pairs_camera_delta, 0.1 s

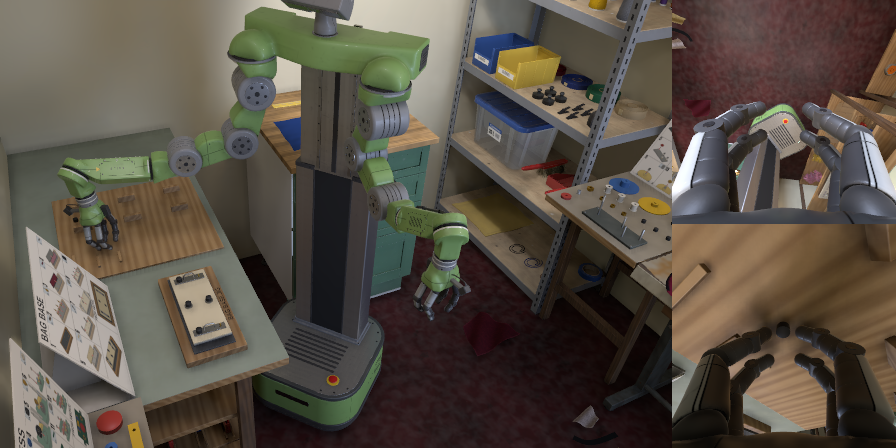R -711 56 1846, 13 80 58, 11 -59 80, 25, tips 18 -21 146, 18 21 147, -18 20 146, -18 -20 146. L 256 216 1539, -4 80 60, -83 31 -47, 40, tips 18 28 147, 18 -28 146, -18 -28 146, -18 28 146. Base. Camera 2031, 4 -80 -60

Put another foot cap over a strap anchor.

R: position x=+0 y=+0 z=+0 grip=-11 thumb thumb_x=+0 thumb_y=+8 thumb_z=+0 index index_x=+0 index_y=-8 index_z=+0 middle middle_x=+0 middle_y=-7 middle_z=+0 ring ring_x=+0 ring_y=+8 ring_z=+0 | L: position x=+0 y=+0 z=+0 grip=+1 index index_x=+0 index_y=+0 index_z=+0 middle middle_x=+0 middle_y=+0 middle_z=+0 ring ring_x=+0 ring_y=+0 ring_z=+0 | base forward=+0 left=+0 turn_left=+0.0
